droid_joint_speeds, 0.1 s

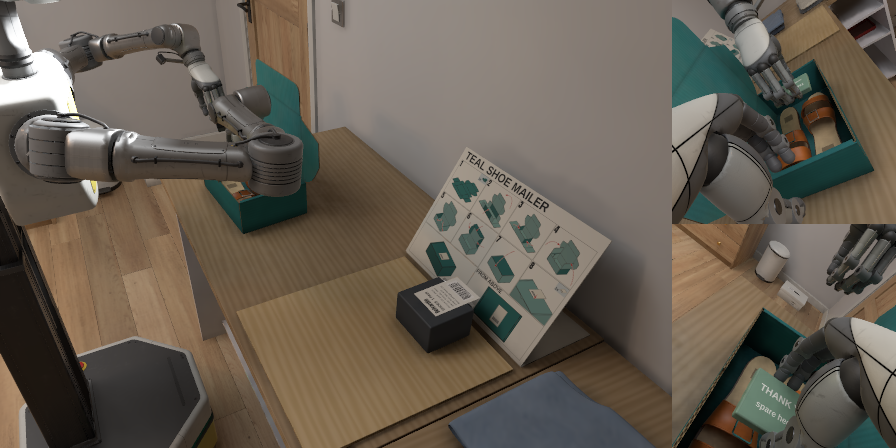R joints 75 43 -74 122 80 -51 3, 499 53 142, 0 -1 -100, -2 100 -1, 50, tips 13 16 134, 25 82 135, 7 83 135, -11 82 132. L joints 25 78 -13 130 107 -66 -26, 488 288 196, 2 -8 -100, -26 96 -9, 35, tips 14 -25 134, 25 -76 135, 6 -77 135, -11 -77 131. Torso joints 700. Base. Camera 143 -1246 857, 37 73 -57, 89 -45 0

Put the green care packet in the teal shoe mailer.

[0.16, -0.48, -0.09, -0.21, -0.17, 0.00, 0.23, 0.66, 0.000, 0.000, 0.000, 0.000, 0.000, 0.000, 0.000, 0.000, 0.000, 0.000, 0.000, 0.000, 0.04, 0.02, 0.02, 0.00, 0.03, -0.02, 0.03, 0.66, 0.000, 0.000, 0.000, 0.000, 0.000, 0.000, 0.000, 0.000, 0.000, 0.000, 0.000, 0.000, -0.020, 0.000, 0.000, 0.00]
